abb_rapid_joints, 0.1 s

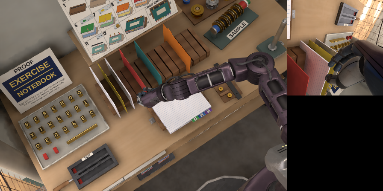R joints 80 29 -90 96 51 -43 -48, 603 16 188, 85 -6 -52, -17 91 -37, 13, tips 13 27 104, 20 52 106, 5 52 105, -8 34 55, -18 33 50. Torso joints 689. Base. Camera 140 264 1413, 34 -18 -92, -64 -76 -9
MoveAbsJ [80.3,28.8,-90.2,96.1,51.0,-43.3,-48.3], vmax, fine, tool0;
g_MoveTo 13.1;
Set_thumb [12.7,26.6,104.3];
Set_index [20.2,52.1,105.5];
Set_middle [5.0,52.4,105.0];
Set_ring [-8.0,33.7,55.3];
Set_little [-18.3,32.6,50.1];
Set_torso [688.6];
Set_base [0.0,0.0,0.0];

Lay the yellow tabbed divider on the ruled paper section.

MoveAbsJ [80.8,23.0,-87.1,85.5,57.9,-42.7,-46.3], vmax, fine, tool0;
g_MoveTo 13.2;
Set_thumb [12.8,26.7,104.3];
Set_ring [-8.1,34.4,55.3];
Set_little [-18.2,32.6,50.2];
Set_base [0.1,0.2,0.0];
